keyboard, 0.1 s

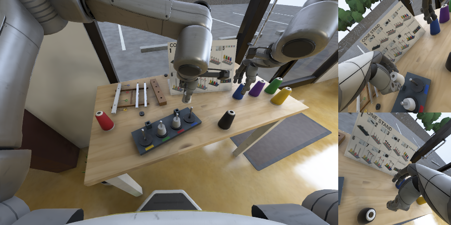R 293 272 394, 1 100 0, 16 0 99, 60, tips 12 12 134, 26 89 136, 7 89 135, -11 43 71. L 77 304 368, -2 100 1, -13 1 -99, 28, tips 15 -28 134, 25 -72 135, 6 -73 135, -11 -46 60. Base. Camera 475, 0 74 67, 100 0 0

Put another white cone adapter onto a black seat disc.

L> d5 f9 s1 e2 x15
